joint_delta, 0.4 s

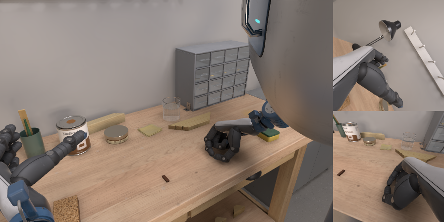R joints -37 68 -56 126 122 67 -15, 206 -343 -2, 37 37 -85, 70 -71 0, 0, tips 25 51 154, 26 78 157, 9 62 95, -14 57 85, -30 58 77. L joints 1 35 -39 109 7 11 115, 580 -3 259, 10 -98 15, -99 -11 0, 136, tips 21 15 175, 30 -148 177, 6 -149 178, -18 -150 173, -40 -147 146. Torso joints 640. Camera 217 357 526, 20 -87 -44, -98 -22 -2

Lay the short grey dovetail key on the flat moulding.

R490524503530505515499500t500502500i500498499m500501499r499502499l500500499
